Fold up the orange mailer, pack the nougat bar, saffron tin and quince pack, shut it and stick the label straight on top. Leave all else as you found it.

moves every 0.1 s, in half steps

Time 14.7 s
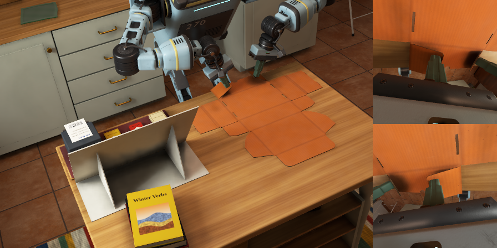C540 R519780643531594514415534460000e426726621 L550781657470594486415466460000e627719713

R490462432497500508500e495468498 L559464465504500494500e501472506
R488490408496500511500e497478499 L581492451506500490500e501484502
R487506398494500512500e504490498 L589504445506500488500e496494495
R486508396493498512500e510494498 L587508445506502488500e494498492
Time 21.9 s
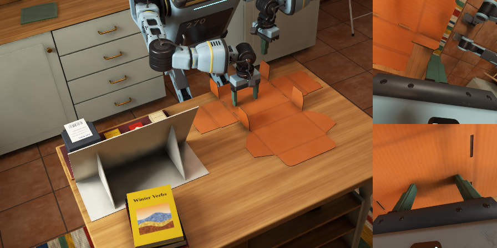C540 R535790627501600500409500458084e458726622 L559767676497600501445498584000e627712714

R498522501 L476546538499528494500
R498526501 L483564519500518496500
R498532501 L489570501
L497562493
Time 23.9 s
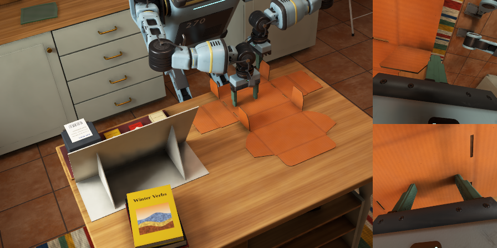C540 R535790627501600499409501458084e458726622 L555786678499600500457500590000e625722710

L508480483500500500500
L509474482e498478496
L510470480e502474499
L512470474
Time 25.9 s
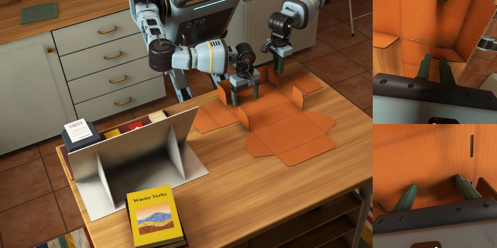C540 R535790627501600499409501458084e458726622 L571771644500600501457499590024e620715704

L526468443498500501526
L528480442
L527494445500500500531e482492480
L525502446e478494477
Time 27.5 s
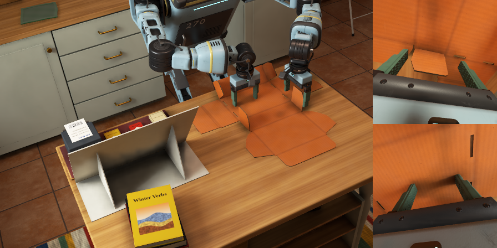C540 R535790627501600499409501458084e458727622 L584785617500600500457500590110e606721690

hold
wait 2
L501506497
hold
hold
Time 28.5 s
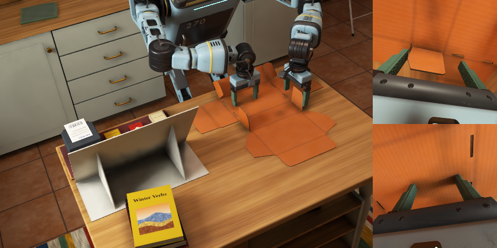C540 R535790627501600499409501458084e458727622 L583785619500600500457500590110e608721692

L497478512
L493478514
L491476518
L489476523505500502500
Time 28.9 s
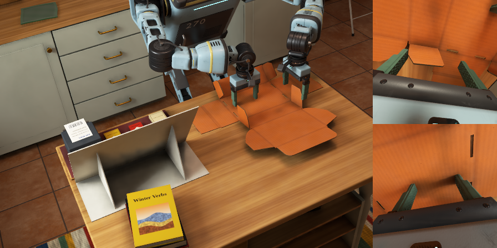C540 R535790627501600500409501458084e458727622 L583779622500600499457501590110e611718694

L487478528509500505500
L484480532512500506500
L483482535514500507500
L483484535517502508500
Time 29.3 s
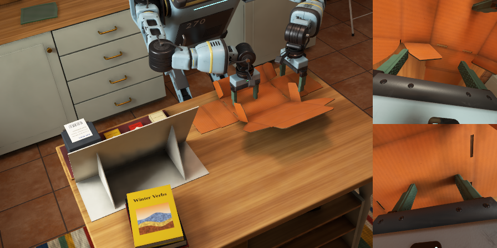C540 R535790627501600500409501458084e458727622 L580773628497600504456496590110e613716696

L482486537520502508500e501492502
L480488538520502508500e500492500
L481492540520500508500e500498500
L481498540520500508500e504504505
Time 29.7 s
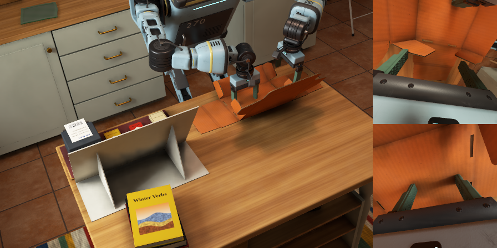C540 R535790627501600499409501458084e458726622 L576769636492599515457483589110e613714697

Re503510501 L482502537518500509500e504506505
L482510537514502507500e509508509
L483514535509502505500
L485520534
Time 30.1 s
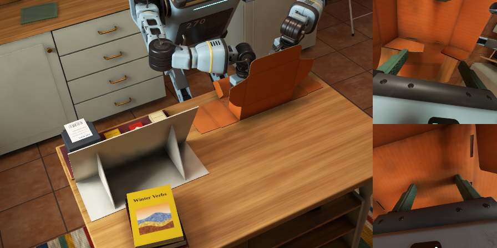C540 R535790627501600499409501458084e458726622 L572769644489597523459475587110e615715698

L487522528505500502500
L492516517
L497512508
hold
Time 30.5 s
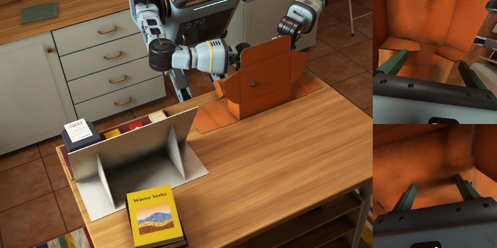C540 R535790627501600499409501458084e458726622 L570770647489597522458475587110e617716700

hold
L497512508493500494500
L497514508481502489500
L498518505485502492500
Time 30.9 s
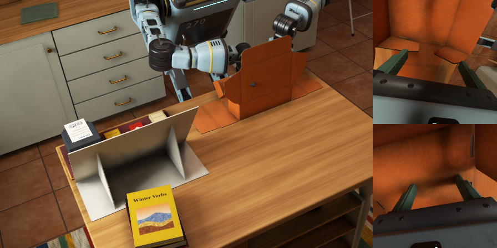C540 R535790627501600499409501458084e458726622 L570772648494599513458486590110e619716702

L501520497492500497500
L507522486495500498500
L513522476494500496500
L517522470491498495500
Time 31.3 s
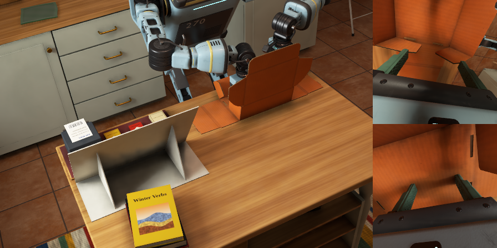C540 R535790627501600499409501458084e458726622 L571771646495600508458491590109e619716703

L516524468488498494500
L517524470490500494500
L517526474493500494500
L511530481496500497500e496504495
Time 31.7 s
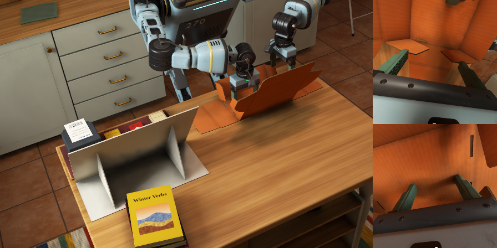C540 R535790627501600499409501458084e458726622 L573770641500600499457501590109e619715703

L506534490500500500478
L505538496502500499500
L504542500504500498460
L504542500504500500474
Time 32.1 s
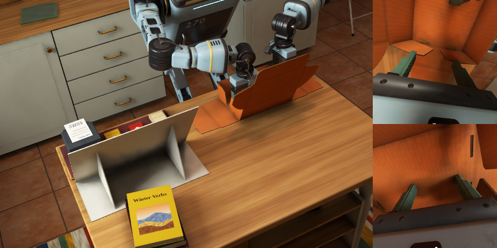C540 R535790627501600499409501458084e458726622 L573772640501600496458504591070e619714703

L504542500504500500471
L504540498
L505536497502500499486
hold
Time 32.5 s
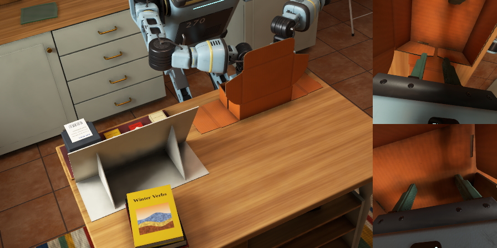C540 R535790627501600499409501458084e458726622 L573775640501600495458505591035e620716703

hold
L506526495504498500500
hold
hold
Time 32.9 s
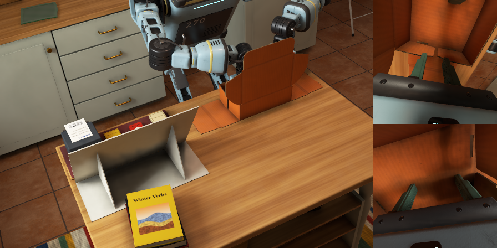C540 R535790627501600499409501458084e458726622 L573775641501600496458504591034e619716703

R498508501
R498482501
R500444500
R501414497500500500496
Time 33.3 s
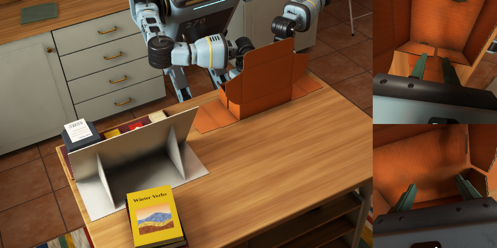C540 R535782627500600499409500458084e458723621 L573775640500600497458503591034e620716703

R494408492
R482412484501500502484e478448495
R457434470503498501500e455458493
R433458457503496501482 L506526495
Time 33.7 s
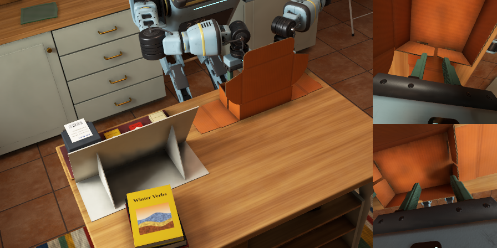C540 R528765623500600500410500457058e452713620 L573775640500600497458503591034e620716703

R418482448500496500500
R414498450500496500482
R413508453501494502500
R413510453501494502483e419500507
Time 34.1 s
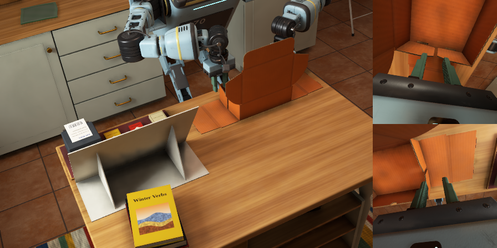C540 R508764613500600500412500453026e433713620 L573775640500600497458503591034e620716703

R415512452501494502500
R414512450500494500488
R415522452502492499500
R419532454501492502495
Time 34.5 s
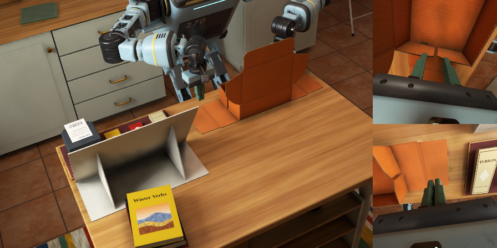C540 R489767603501600500414501449000e416715623 L573775640501600497458503591034e620716703

R433554461501494502500
R450574469500494500500e460522514
R467578478
R482568484500496500500
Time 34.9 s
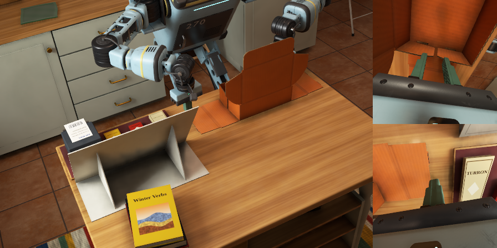C540 R479782597501600500416500445000e407720627 L573775640501600497458503591034e620717703

R493554490
R497544495
R501536497
R502530499
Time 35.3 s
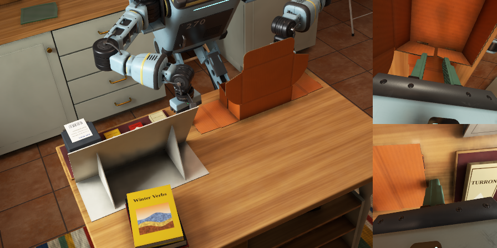C540 R478790597501600500417501444000e407724627 L573775640501600497458503591034e620717703

R503518496
R503508496
hold
hold
R512506503501500502500
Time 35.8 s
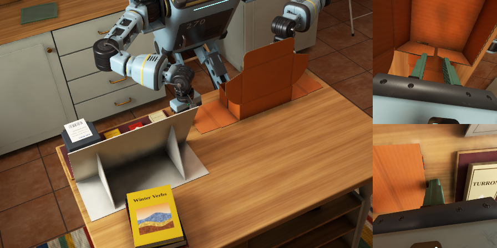C540 R478791597501600500417500444000e407725627 L573775640501600497458503591034e620717703

R523504507498500501500
R522502505488500493500
R511500499473500486500
R509498500467500482500e458494520
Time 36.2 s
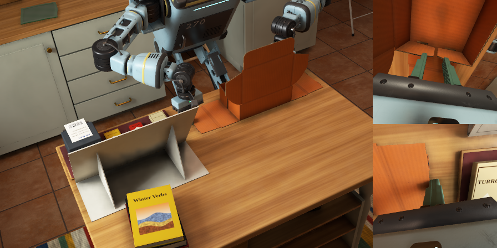C540 R480791598504599489416498445000e405725628 L573775640501600497458503591034e620717703

R508498498467500482500
R508496498472502482500
R506494499476506483500
R507490501488516484500
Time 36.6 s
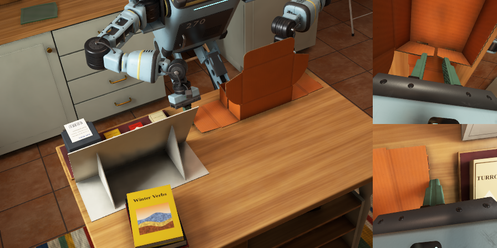C540 R480790597515593467415495448000e397725632 L573775640501600497458503591034e620716703

R509484500500526487500
R512472501504522489500
R515462504504514494500
R520450506
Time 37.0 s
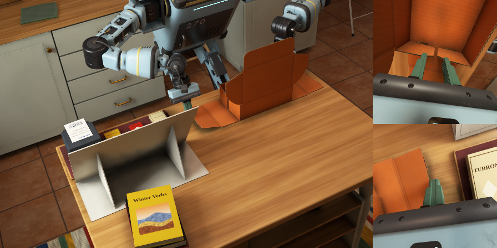C540 R481784598516592465408502462000e397724633 L573775640501600497457503590034e620716703

R527440509
R535436512504500500500e524472484
R541436516508500503500e536468478
R550436521514500507500e553468472
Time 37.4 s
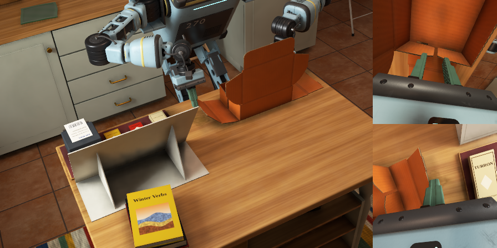C540 R487770601515593467407502463000e402719629 L573775640500600497457503590035e620716703

R556440524522500509500e570468469
R564446527526498512500
R567454530527496514500
R571464533527494514500
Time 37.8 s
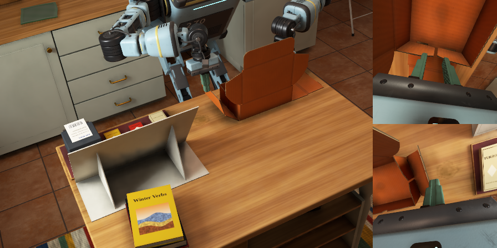C540 R500758607507599485408501462000e419712623 L573775640500600497457503590034e619716703

R575472533524494513500
R575482531518494509500
R571492528512494506500e580490495
R558504519507496501500e557490499
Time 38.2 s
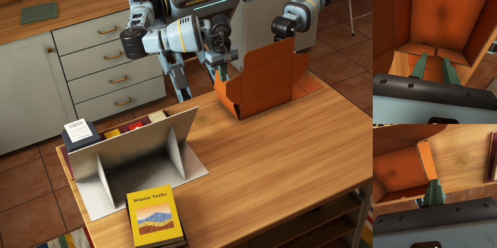C540 R515753615500600499410500457000e439710620 L573775640501600496457504590034e619716703

R544514513503498501517e540498501
R529524506500500500500e524512500
R520532504500500500535e515516499
R512540501
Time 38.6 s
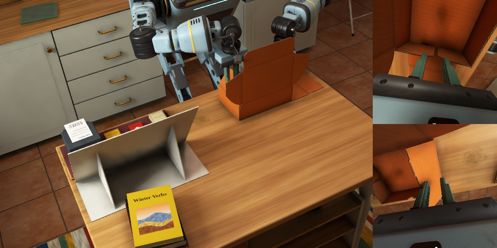C540 R522758617500600500410500457031e445711620 L573775640501600496457504590034e620716703

R509544500500500500535
R506550499
R506554499500500500521
R504554500
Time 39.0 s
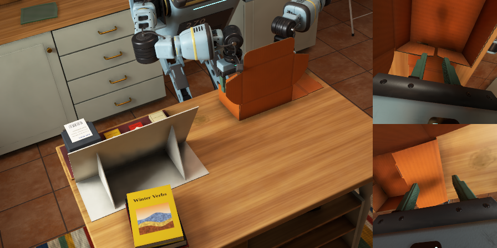C540 R523768618500600500410500457076e446716620 L573775640501600496457504590034e620716703

R504552500500500500497
R502552499
R498554496501500502492
R498548496e498516501
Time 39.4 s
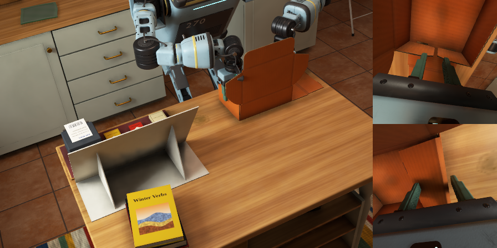C540 R524778618500600500410500457064e446722620 L573775640500600497457503590034e619716703

R497540495501498502492
R495536494
R492534493500500500490
R491528491
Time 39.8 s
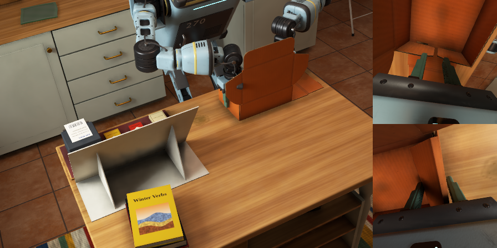C540 R522786617500600500410500456046e445725620 L573775640500600497457503590034e619716703

R489520490500500500478
R487512491
R487504491
R492502493
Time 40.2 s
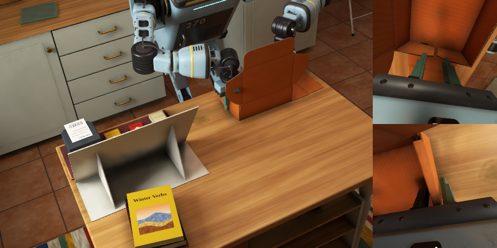C540 R520788616501600500410500456025e442726620 L573775640500600497457503590034e619716703

hold
hold
R501502497501502502476
hold
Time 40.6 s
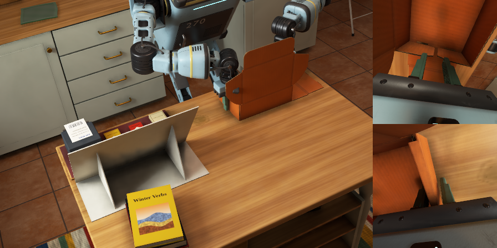C540 R519788616500600500410500457017e442727620 L573775640500600497457503590034e619716703

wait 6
R505502496
hold
hold
hold
R503510496
R503518496
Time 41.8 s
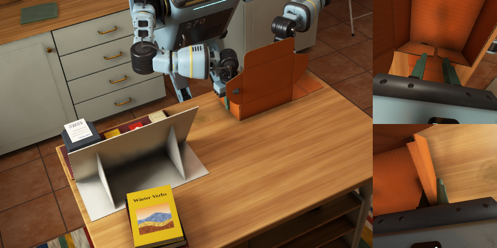C540 R519789616500600500410500457009e442727620 L573775640500600497457503590034e619716703

R503526496
R503534496
R503540496
R503546496
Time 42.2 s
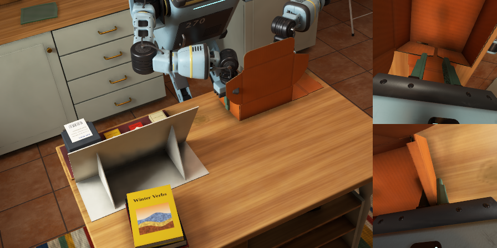C540 R519789616500600500410500457009e442727620 L573775640501600496457504590034e619716703

R503548496
hold
hold
R504534498501500502510 L506504499
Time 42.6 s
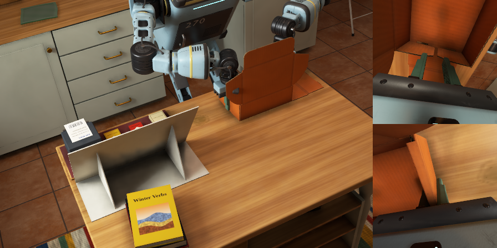C540 R519789616501600500410500457009e442727620 L573775640501600496457504590034e619716703

R504522498501500502511 L509482500503496501497
R503500496e502492499 L519476507502482499500
R500486500e504486498 L526480512500470500494
R500462500e499478498 L527490516501466502500
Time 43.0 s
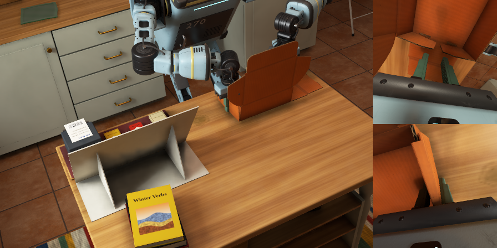C540 R520789615500600500410500457020e443726620 L577771642501600497446503584029e622715706

R502440499e495472498 L530494517501466502496
R500428500e496462497 L530496517500464500500
R500426500 L529498515500464500497e516494524
R500436500 L529496515500466500500e512490521
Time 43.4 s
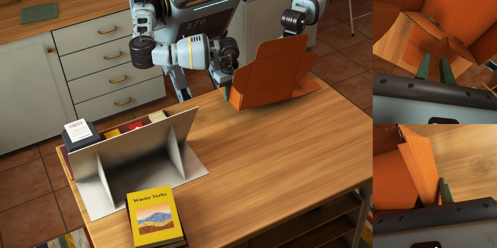C540 R520775615500600500410500457021e442719620 L583770645501600498426502567022e625714711

R500454500500500500490 L528496518503466501497
R500478500500500500490 L528500518503464501500
R500496500502500499491 L530500517500466500496
R502500499502500499496 L529496515500466500500
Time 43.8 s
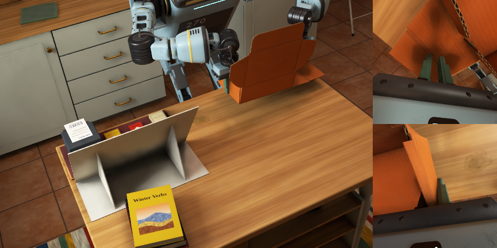C540 R520768615500600500410500457010e442715620 L590769649501600499411502545015e628713716

L527496516501466502497
R500500500 L527498516501466502500
R500500500499500498497 L530498517500464500500
L528498518500464500500
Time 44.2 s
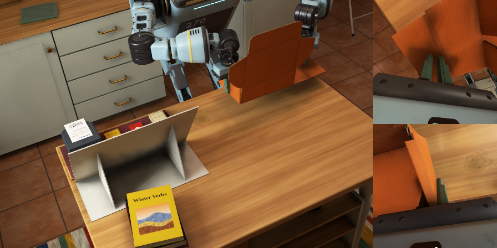C540 R520768615500600500410500457009e442715620 L596768652501600499402501519012e631713721

L528498518501466502496
L530502517501466502500e510494526
L532506516500466500494
L532510516500466500500
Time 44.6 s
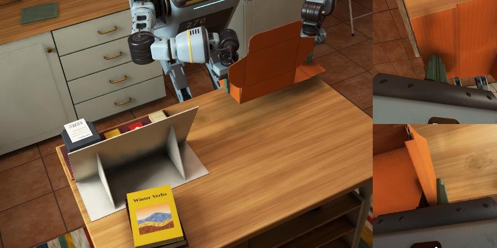C540 R520768615500600500410500457009e442715620 L603768656500600499400500493000e633713727

R500502500 L531520519501466502500
R500510500 L535542519501470502500
R501518502 L535564517500478500500
R503522501 L526574512
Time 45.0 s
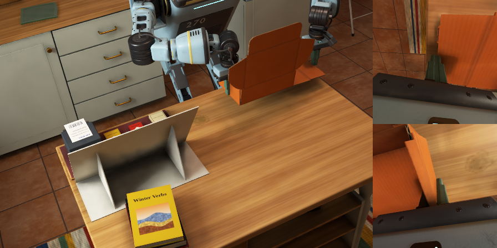C540 R520770615500600500410500457009e442716620 L610777660500600500404499471000e635717733

R503522501 L514570507500496500500
R501522502 L505556502
R503518501 L500542500e499508494
R503510501 L500534500e499504494
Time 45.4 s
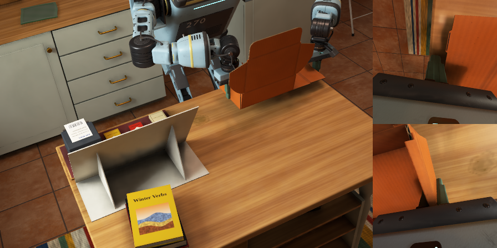C540 R520775616500600500410500457009e443719620 L612790661500600500405500469000e635722733

R500502500 L500528500e499510498
L500516500
hold
R502502499
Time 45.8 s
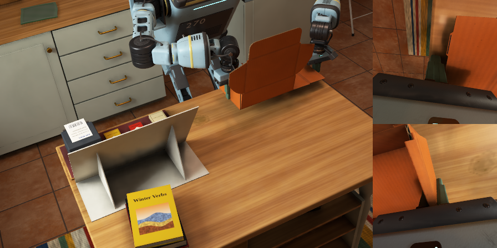C540 R520775616500600500410500457009e442720620 L612792661500600499405500469000e635722733

hold
hold
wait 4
R502512499
R500526500
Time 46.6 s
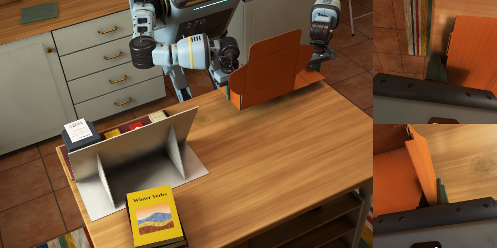C540 R520777616500600500410500457009e442720620 L612792661500600500405500469000e635722733

R499536498
R499536498
R499534498
R499530498
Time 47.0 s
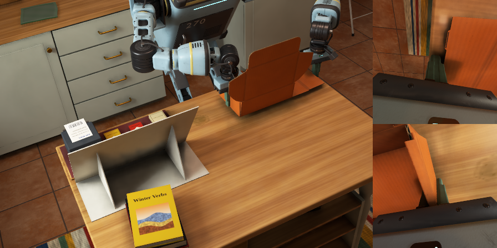C540 R520785616500600500410500457009e442724620 L612792661500600500405500469000e635722733

R501524497
R502518499
R502514499
R502514499500500500513
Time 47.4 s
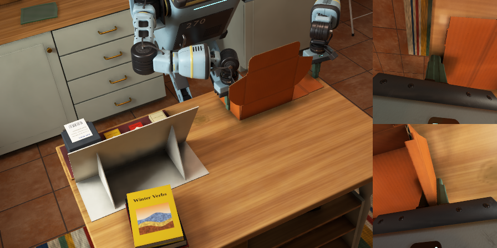C540 R520789616500600500410500457009e442727620 L612792661500600500405500469000e635722733

R502510499
hold
hold
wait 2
R499502498500500500495
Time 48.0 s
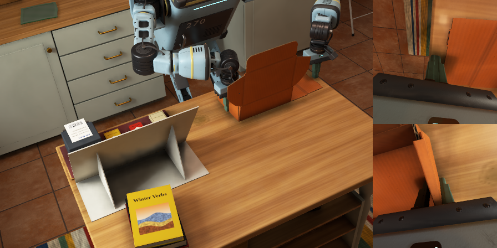C540 R520790616500600500410500457022e442727620 L612792661500600500405500469000e635722733

hold
R500502500501500502495
hold
R502500499500500500496
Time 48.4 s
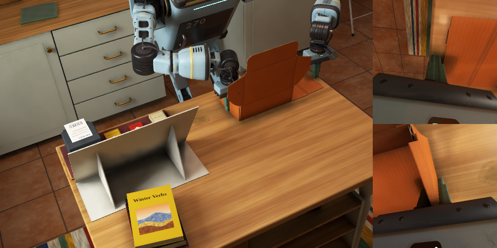C540 R519790616500600500410500457011e442727620 L612792661500600500405500469000e635722733

hold
R502500499500500500497
hold
hold
